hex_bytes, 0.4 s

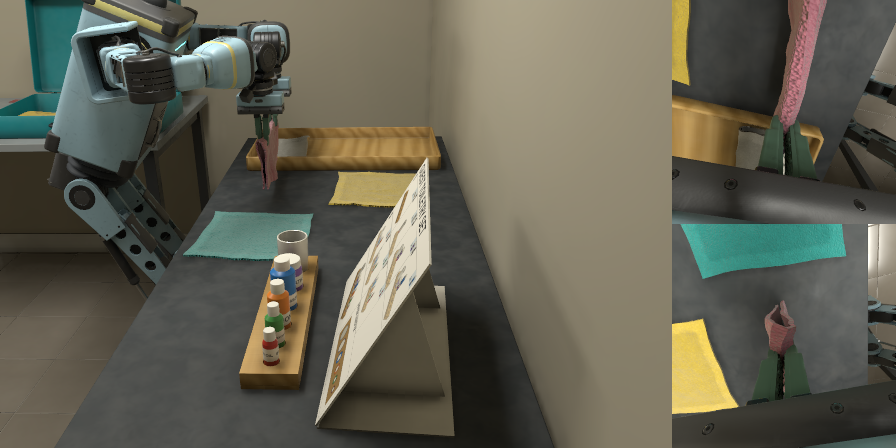R -194 453 1574, 0 100 0, -100 0 4, 4. L -189 454 1767, 0 100 -1, -100 0 5, 4. Base. Camera 624, -1 40 92, 100 2 0

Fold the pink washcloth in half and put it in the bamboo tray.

7FD7FF6E4800800800FD48018026E4800800800FC2800800800
